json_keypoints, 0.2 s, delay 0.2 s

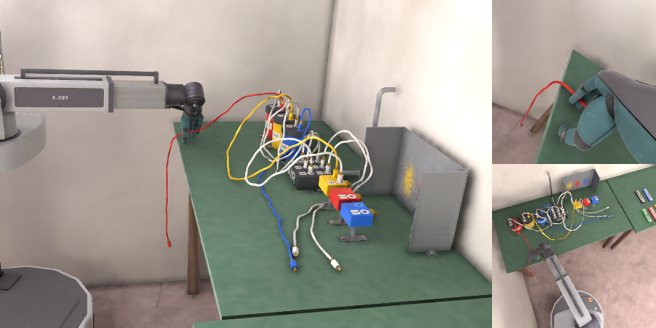R 554 399 825, -11 3 -99, -16 99 5, 42, tips 15 19 122, 21 76 123, 4 76 123, -12 76 120, -27 77 107. Base. Camera 1000 -1480 1518, -11 92 -38, 99 14 5
{"arm": {"points": [566.8, 395.7, 944.7, 559.1, 368.8, 823.9, 549.0, 430.1, 826.9], "thumb": [15.2, 18.8, 121.9], "index": [21.3, 76.2, 122.5], "middle": [4.2, 75.9, 122.7], "ring": [-12.2, 76.1, 119.8], "little": [-27.0, 77.2, 107.0]}, "base": [0.0, 0.0, 0.000]}

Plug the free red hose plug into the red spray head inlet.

{"arm": {"points": [566.9, 395.7, 944.7, 559.2, 368.5, 824.0, 549.1, 430.3, 827.0], "thumb": [15.2, 18.8, 121.8], "index": [21.2, 82.7, 122.5], "middle": [4.9, 71.4, 121.7], "ring": [-12.2, 76.9, 119.8], "little": [-27.0, 77.0, 107.0]}, "base": [-0.1, 0.0, 0.000]}
